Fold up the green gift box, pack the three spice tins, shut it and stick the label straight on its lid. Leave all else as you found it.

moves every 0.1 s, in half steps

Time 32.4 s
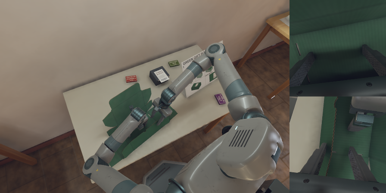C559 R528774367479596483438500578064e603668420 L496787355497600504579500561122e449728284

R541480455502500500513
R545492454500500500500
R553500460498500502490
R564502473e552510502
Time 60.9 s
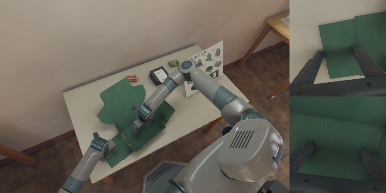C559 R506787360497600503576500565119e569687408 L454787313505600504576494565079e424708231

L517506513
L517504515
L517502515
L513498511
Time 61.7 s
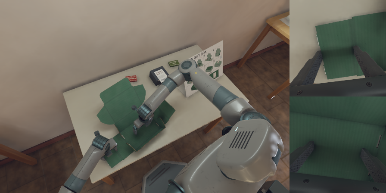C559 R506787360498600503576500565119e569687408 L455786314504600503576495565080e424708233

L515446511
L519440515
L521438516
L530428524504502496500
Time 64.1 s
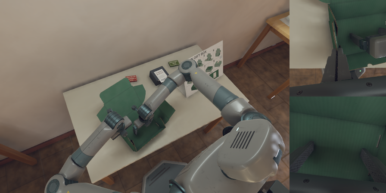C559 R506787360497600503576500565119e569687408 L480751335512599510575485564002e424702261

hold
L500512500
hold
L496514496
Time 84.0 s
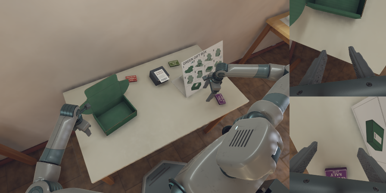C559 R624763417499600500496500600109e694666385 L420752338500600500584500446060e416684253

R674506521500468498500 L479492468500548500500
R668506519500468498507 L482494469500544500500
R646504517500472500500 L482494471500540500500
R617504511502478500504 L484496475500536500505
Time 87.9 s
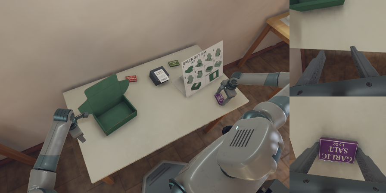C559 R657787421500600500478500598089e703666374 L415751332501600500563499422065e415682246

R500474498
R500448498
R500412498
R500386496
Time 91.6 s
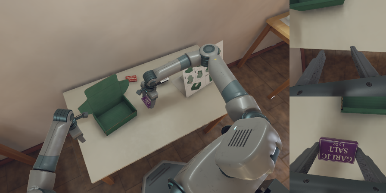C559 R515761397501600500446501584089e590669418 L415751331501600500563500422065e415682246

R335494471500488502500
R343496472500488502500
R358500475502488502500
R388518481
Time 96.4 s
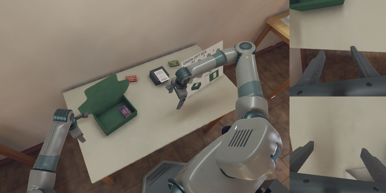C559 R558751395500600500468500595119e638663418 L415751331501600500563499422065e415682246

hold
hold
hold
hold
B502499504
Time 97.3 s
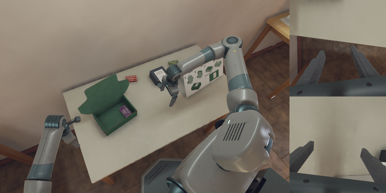C559 R542751401500600500458500591119e622663429 L406751322500600500571500429065e415682239

B539487569
B539487569
B535488564
B529490554
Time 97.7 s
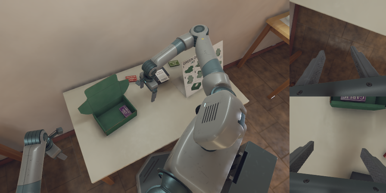C559 R510751407500600500442500581119e584663450 L391751304501600500583499444065e416682223

B521493539
B511496521
hold
hold
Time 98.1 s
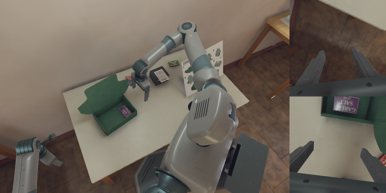C559 R501751407500600500437500578119e568663455 L388751297501600500586499448065e418682217

L504496498500500502500
hold
hold
hold
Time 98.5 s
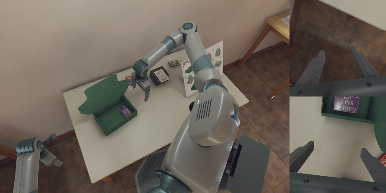C559 R501751407500600500437500578119e568663455 L388751297500600500586500448065e418682217

hold
hold
hold
hold
hold
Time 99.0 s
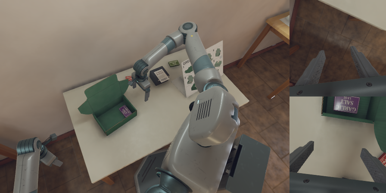C559 R501751407500600500437500578119e568663455 L388751297500600500585500448065e418682217

R527496514500488500500
R556494530500472500500
R595492555500454500500
R616492571500440500500
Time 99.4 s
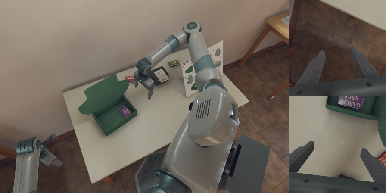C559 R507750411500600500429500570119e577662456 L388751297500600500585500448065e418682217

R607498586500434500500
R582504596500432500500
R530514604500436500500
R484520608500440500500e510498499
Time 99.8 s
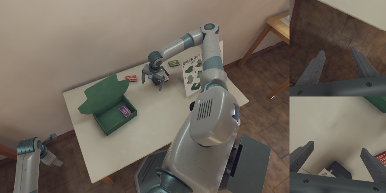C559 R522750425499600499409500540119e599663455 L389751297500600500586500448065e418682217

R436528609502448500500e450496508
R404532610502454500500
R386536609502458500500
R380536608502460500500
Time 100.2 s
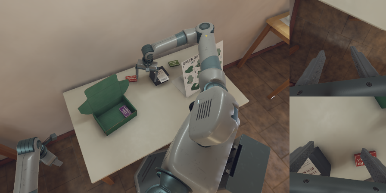C559 R512755440500600499401500517119e590663456 L388751297500600500585500448065e418682217

R378536608502460502500
R380536604502462502500e369516494
R395530588502468502500
R417524569502474502500
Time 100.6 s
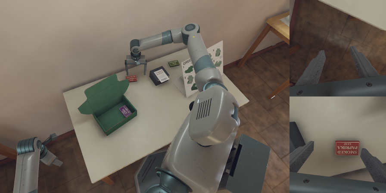C559 R491762459501600499400501493119e571665455 L388751297500600500585500448065e418681217

R447514542
hold
hold
hold
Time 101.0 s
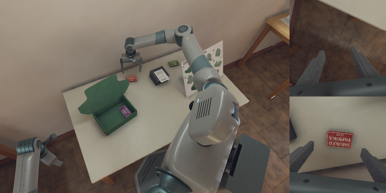C559 R484764465501600499401500487119e564667454 L388751297500600500585500448065e418681217

hold
hold
R498524498500496500500
R496552496500494500500
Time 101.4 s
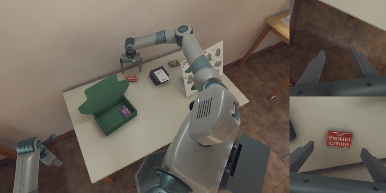C559 R484764465500600500401500486119e563667454 L388751297500600500585500448065e418681217

R494586494500492500500
R494606494500492500500
R496600494
R498584496502496502497e471544488
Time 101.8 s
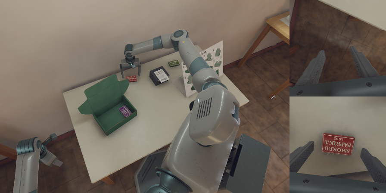C559 R483779464501600499402501482119e559675453 L388751297500600500585500448065e418681217

R500556498e477528492
R502536500
hold
R502506498500500500500
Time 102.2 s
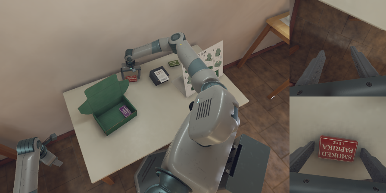C559 R482787464500600500402500481116e557678452 L388751297500600500585500448065e418681217

hold
R502498498500500500492
hold
hold
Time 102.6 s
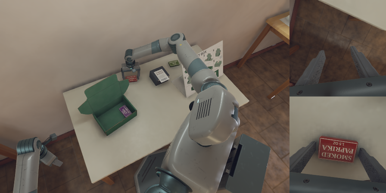C559 R482787464500600500402500481108e557679452 L388751297500600500585500448065e418681217

hold
R500498498500500500468
hold
R500498498
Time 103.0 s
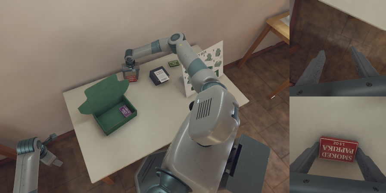C559 R482787464500600500402500481089e557679452 L388751297500600500585500448065e418681217

hold
R502494500
R502474500
R502448500
R502410498
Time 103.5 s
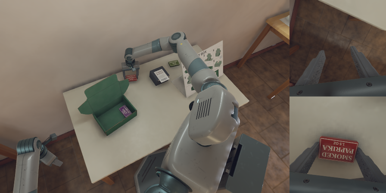C559 R482783464500600500402500481089e558677452 L388751297500600500585500448065e418681217

R502384498
R502384498e515444509
R502402498
R502436498
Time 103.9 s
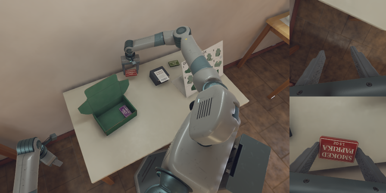C559 R482768464500600500402500481089e562669454 L388751297500600500585500448065e418681217

hold
hold
hold
hold
R525494480500508500500
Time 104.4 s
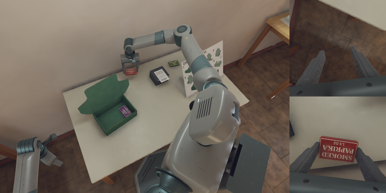C559 R482764464500600500402500481089e562667454 L388751297500600500585500448065e418681217

R551492458500516500500
R585488429500528500500
R609484407500534500500e601484510
R624482392498540500500e607488506
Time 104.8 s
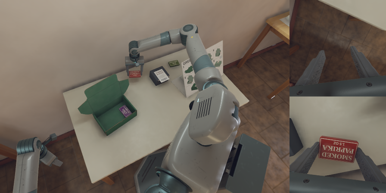C559 R490763458500600500400500491089e573666456 L388751297500600500585500448065e418681217

R630482386498542500500e610490501
R631482383498544498500e610496497
R625484382498544498500e596500493
R601484382498542498500e566504493
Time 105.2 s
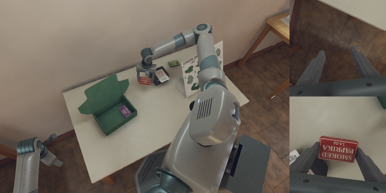C559 R513760438499600501401499516089e592664455 L389751297500600500585500448065e418681217

R569486382498542498500e526504496
R519492382498538498500e470506504
R471494386498536498500e416508509
R423496390498532498500e360510507
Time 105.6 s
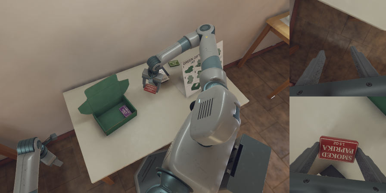C559 R519758420500600500407500538089e592665455 L389751297500600500585500448065e418681217

R389498394500530500500e327514499
R370500398500528500500e313516489
R360500401500528502500e311520475
R358500401500528502500e312516460
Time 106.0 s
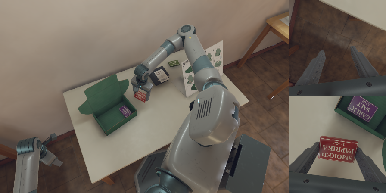C559 R500759404501600500415500552089e564667454 L388751297500600500585500448065e418681217

R358502401498526502500
R358502401498526502500
R358502403498526502500
R356500403500526502500
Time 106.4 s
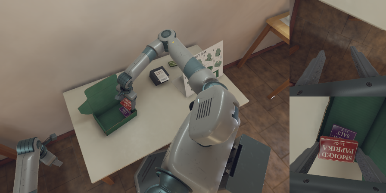C559 R478759389501600500423501564089e537670446 L388751297500600500585500448065e418681217

R358500403500526502500e351518409
R362500404500526502500e362512406
R373504412500524502500
R398520430500520502500
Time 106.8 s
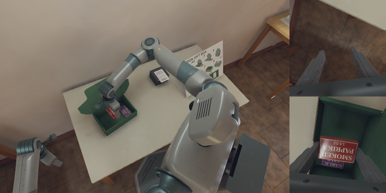C559 R455760374501600500433501574089e514672431 L388751297500600500585500448065e418681217

R426540450500514502500
R456572471
R479598488
R494610496
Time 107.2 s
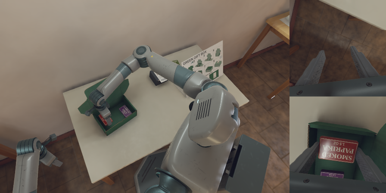C559 R445769367501600500438501578089e505679422 L388751297500600500585500448065e418681217

R500606502e498564478
R504582502
R504558500500500502500
R504532502
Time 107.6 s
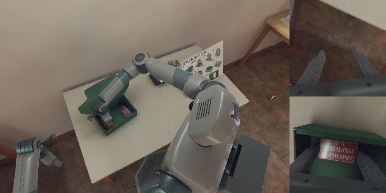C559 R445783367501600500438501579089e505688419 L388751297500600500585500448065e418681217

R504516500500500502515
R502506502
hold
hold
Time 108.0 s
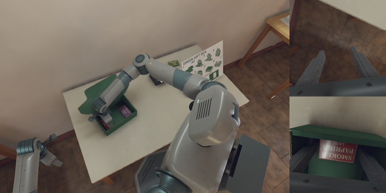C559 R445786367500600500438500579104e506689419 L388751297500600500585500448065e418681217

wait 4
R504498502
hold
hold
R504468502
R502434500
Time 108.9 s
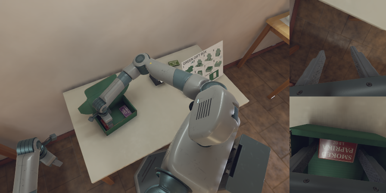C559 R445786367500600500438500579104e506689419 L388751297500600500585500448065e418681217

R502392500
R504370500e498424520
R513376507e504426524
R527398518500502498500e516436531
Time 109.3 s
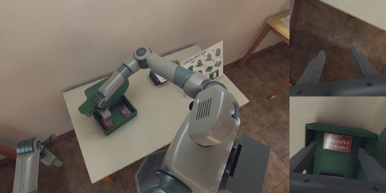C559 R445768367499600500438499579104e506679423 L388751297500600500585500448065e418681217

R555434536e542460547
R583460556500504498500e567470565
R610480576500506500500
R629488588500508500500
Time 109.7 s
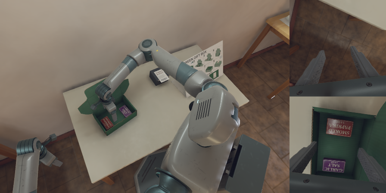C559 R455760374500600500439500580104e515672432 L388751297500600500585500448065e418681217

R638490596
R642492597500508498500
R644494597e652486574
R642494599500508498500e660482566
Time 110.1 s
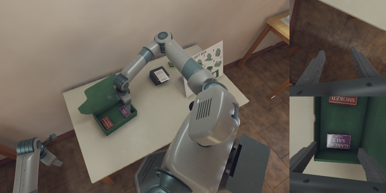C559 R477758390499600500443499582104e538671446 L388751297500600500585500448065e418681217

R640494603500508498500
R637496608500508498500
R629496614500508498500
R622498621500508498500
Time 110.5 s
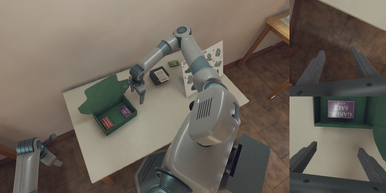C559 R498758407499600500446500584104e566668455 L388751297500600500585500448065e418681217

R612498630500508498500
R605500634500508500500e656484498
R595502641500508500500e642482491
R588502648502508500500
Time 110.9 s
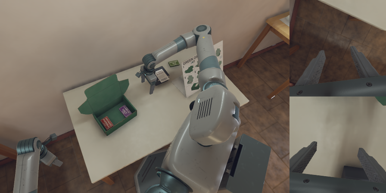C559 R513758425500600499449500586104e592666455 L389751297500600500585500448065e418681217

R580504650502508500500
R576504655502508498500
R572506655502510498500
R572504655502510500500
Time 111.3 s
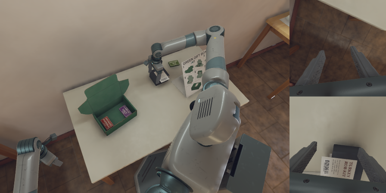C559 R527759452500600499454501589104e608665453 L389751297500600500585500448065e418681217

R574504653502508500500
R582504650502508500500
R592506645502508500500
R601508637502508500497
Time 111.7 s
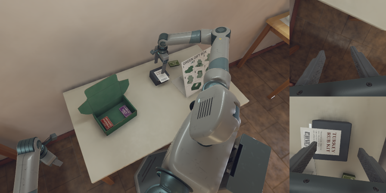C559 R539760476500600499458501591104e616665450 L389751297500600500585500448065e418681217

R612510628502506500500
R621510617502506500496
R629510610502506500500
R630510600502506500495
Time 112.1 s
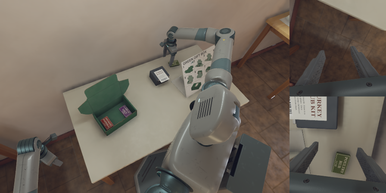C559 R557762496500600499461501592097e621665448 L389751297500600500585500448065e418681217

R615508583
R591506565504504500500
R557502540
hold
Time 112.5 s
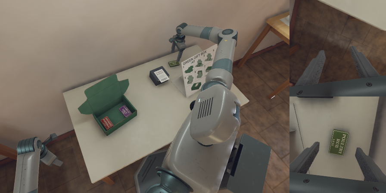C559 R573764508500600499463501593092e624665447 L389751298500600500585500448065e418681217

R510498505
R504496500500500500497
R502498498500500500497
R500498498
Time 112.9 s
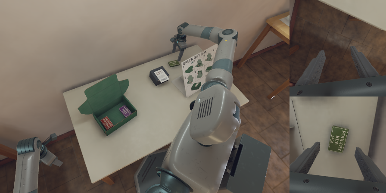C559 R575764509500600500463500593089e624665447 L389751297500600500585500448065e418681217

hold
R500496498
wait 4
R500496494
hold
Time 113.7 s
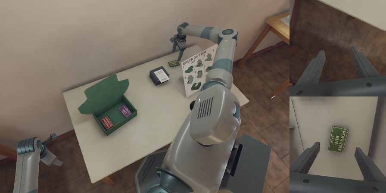C559 R574764509500600500463500593089e624665447 L389751298500600500585500448065e418681217

hold
hold
hold
R502524498500504500500
R504552498500508500500
